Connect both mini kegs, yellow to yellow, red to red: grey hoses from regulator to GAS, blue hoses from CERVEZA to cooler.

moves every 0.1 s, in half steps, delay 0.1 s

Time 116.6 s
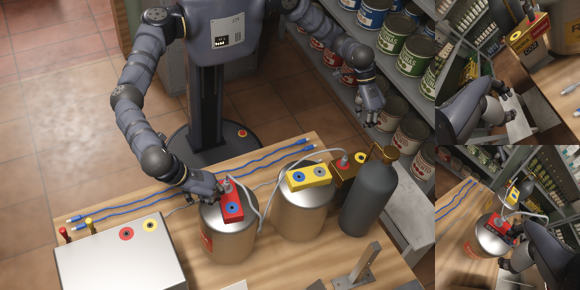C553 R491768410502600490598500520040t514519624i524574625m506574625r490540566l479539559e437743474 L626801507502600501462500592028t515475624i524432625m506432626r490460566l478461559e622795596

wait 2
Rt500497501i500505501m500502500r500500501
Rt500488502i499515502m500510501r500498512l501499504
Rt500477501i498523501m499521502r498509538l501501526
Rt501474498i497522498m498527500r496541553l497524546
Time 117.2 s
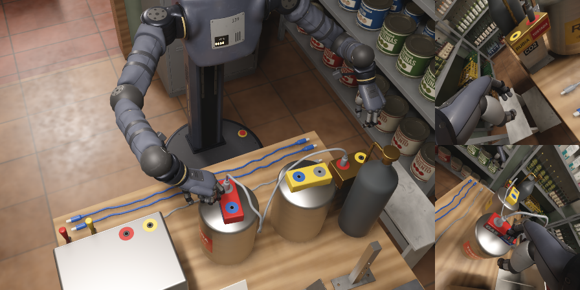C553 R491768410502599490598500520049t514515625i524580627m506578626r490539569l479538560e437743474 L626801507502600501462500592028t515475624i524432625m506432626r490460566l478461559e622795596

Rt501481497i498516497m498521499r496567539l492559539
Rr498551516l492561516
Ri500504499m499504499r501528500l497535498
Rr502510499l500513494
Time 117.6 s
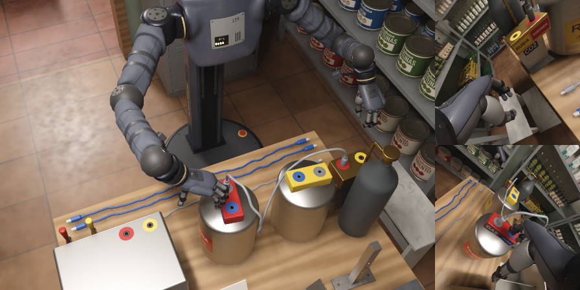C553 R491768410502599490598500520096t515489623i521605624m504605626r486597623l472589609e437743474 L626801507502600501462500592028t515475624i524432625m506432626r490460566l478461559e622795596

R504500502t500503501i500497501m500496499r501497499l501497501
R519500502t500512501i500488501m500488500r500489499l500495502
R540502505t500515501m500488500l500495502
R558504508t500506501i500495500m500499500r500497500l499503499e521498496
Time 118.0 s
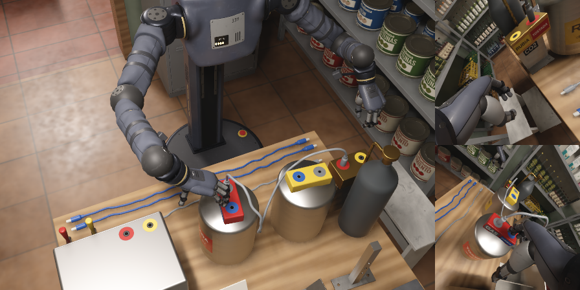C553 R492768410502599490598500520093t515492624i521600626m504601625r487598622l473593608e438743474 L625801507502600501462500592028t515475624i524432625m506432626r490460566l478461559e622795596

R568508511t500514501i500494501m500496500r500496500l499502499
R567518512498500499500t500502500i500497500m500496500
R557532510t500514500i500493500m500495500l500499501
R535544505t502532495i499483499m500491499r500497500l500498501
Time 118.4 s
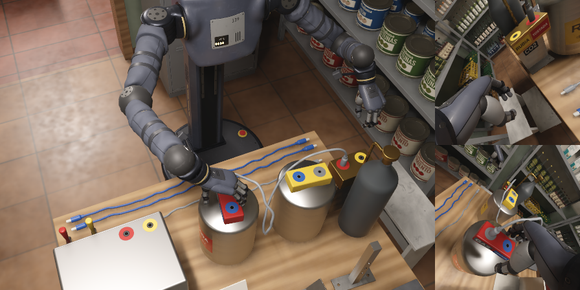C553 R506771412502599490598500520070t515507626i521591626m504593625r487592621l472593608e444744473 L626801507502600501462500592028t515475624i524432625m506432626r490460566l478461559e622795596

R514548502500502500500t500503500i500498500m500497500r500497500l500497501
R504538502t500487499i500506499m500501500r500501500l500501500
R504528502t500484499i500510499l500503499
Rt500489499i500505499m500502500
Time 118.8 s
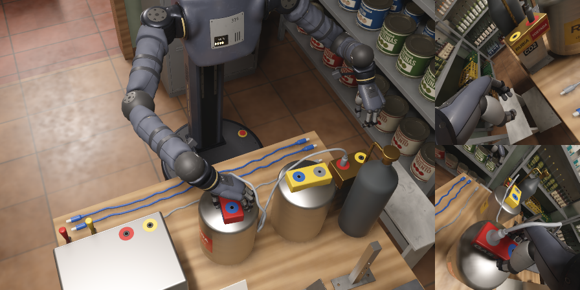C553 R510779413502599490598500519061t515511625i521586626m504589625r487589621l473589609e445749473 L625801507503600501462500592028t515475624i524432625m506432626r490460566l478461559e622795596

Rt500497500i500501500
Rt500501500
R498500499t500502500
Ri500498500m500499500r500498500l500499500
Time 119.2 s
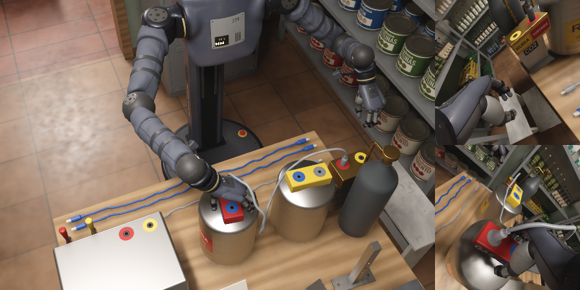C553 R510781413502599489598500519074t515501624i521591625m504590625r487591621l472593608e445749473 L626801507502600501462500592028t515475624i524432625m506432626r490460566l478461559e622795596

Rt500505500i500494500m500495500r500494500l500495501
Rt500506500l500495501
Ri500494500m500495500r500494500l500493501
Rt500505500i500494500m500495500r500495500l500494500
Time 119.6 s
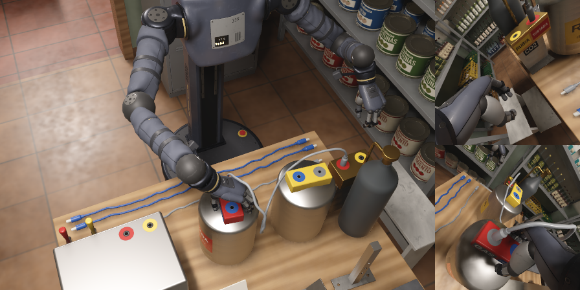C553 R510781413502599489598500519065t515506624i521586625m504587625r487586621l472588609e445750474 L626801507502600501462500592028t515475624i524432625m506432626r490460566l478461559e622795596

Rt500505500i500495500m500495500r500495500l500495500
Rt500505500i500495500m500495500r500495500l500496500
Rt500504500i500495500m500495500r500495500l500495500
Rt500499500i500495500m500495500r500500501l500495500
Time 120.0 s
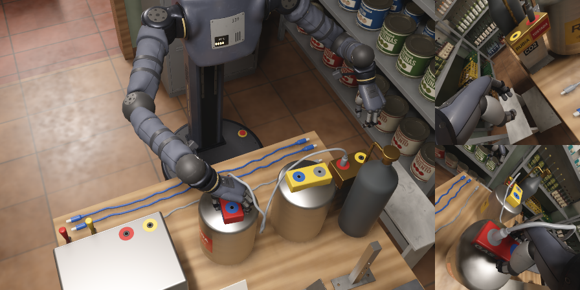C553 R510781413502599490598500519055t515511624i521581625m504581625r487581621l472581609e445750474 L626801507502600501462500592028t515475624i524432625m506432626r490460566l478461559e622795596

Ri500495500m500501500r500501500l500501500
Rm500501500l500501500
Rt500503500i500499500m500499500r500499500l500499500
Rt501524497i500489499m500492499r500497500l500499500
Rt503543489i500478495m500487497r501495499l500498500
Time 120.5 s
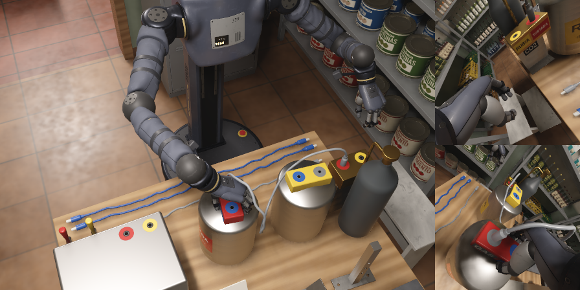C553 R511781413502599490598500520055t515510624i521579625m504580625r487580621l472579609e445749473 L626801507502600501462500592028t515475624i524432625m506432626r490460566l478461559e622795596

Rt505553481i500471492m500484496r501492499l500496500
Rt505551481
Rt505552479i499469491m501482495
Rl500495500
Rr500492499
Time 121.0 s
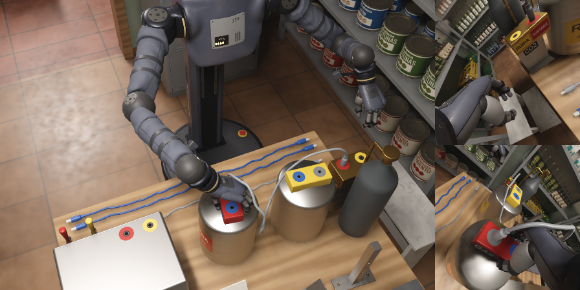C553 R510781413502599490598500520049t515514624i520578625m504578625r488579622l472579609e445749473 L626801507502600501462500592028t515475624i524432625m506432626r490460566l478461559e622795596

hold
R500498500
R500494500
R498488499500504500500
R496484498498508499500
R492482499498516499500
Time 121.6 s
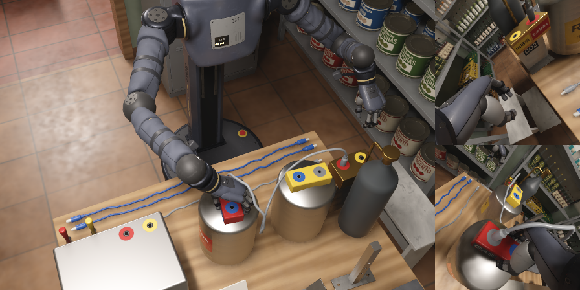C553 R510780413502600490598500520049t515513625i520577625m504578625r487579622l472578609e445749473 L626801507502600501462500592028t515475624i524432625m506432626r490460566l478461559e622795596

R488480497498522499500
R483480494498526499500
R479480493498530499500t507553479i500471492r500492499l500495501e463492505
R475480493499534497500e457494507
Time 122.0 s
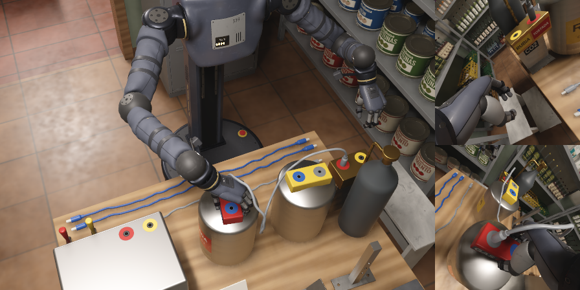C553 R510780412500599490600501507049t512514624i521577625m505579626r488581622l473581609e441750474 L626801507502600501462500592028t515475624i524432625m506432626r490460566l478461559e622795596

R474480495498534499500r500492499l500495501e462494507 L495496502
R472480498498532499500r500493499l500496500
R475480502498530499500
R480480506500524500500
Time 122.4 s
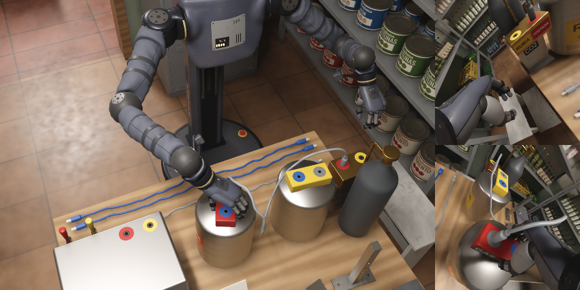C553 R507780410499599490599500487049t512515624i522578626m505580626r487582622l473582609e435750475 L626801506502600501462499592028t515475624i524432625m506432626r490460566l478461559e622796596

R487480509
hold
R496480514
L498496510
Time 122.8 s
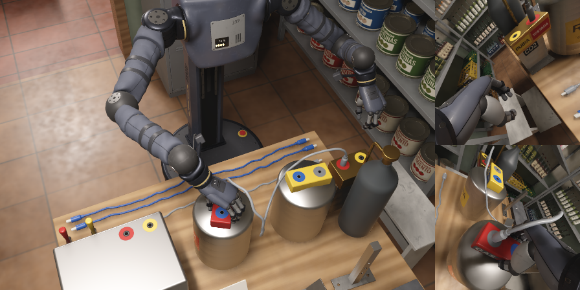C553 R505780409498599490598500479049t512515624i521578626m504580626r487582622l472582609e432750476 L626801506502600501462499592028t515475624i524432625m506432626r490460566l478461559e622796596

hold
hold
R497480507500508500500l500495501
R494480499500516500500
